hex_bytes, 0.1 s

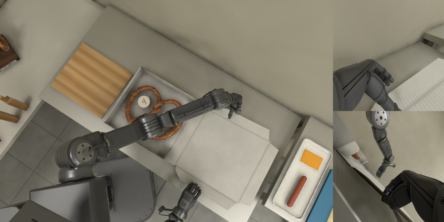R 121 1106 -104, 53 64 55, 19 -73 66, 0, tips 13 28 103, 17 39 103, 3 40 103, -10 38 101, -24 41 92. L 326 1087 230, 28 86 -42, -60 -18 -78, 48, tips 6 15 101, 17 -46 105, 3 -46 105, -11 -46 102, -22 -48 92. Base. Camera 1153, 0 98 20, 100 0 0

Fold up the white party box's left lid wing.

800800800800800800FFF8008008008008008008008008008008008008008008007D17E38927E27D37E7680800800800800800800800800800800800800800800800800800800
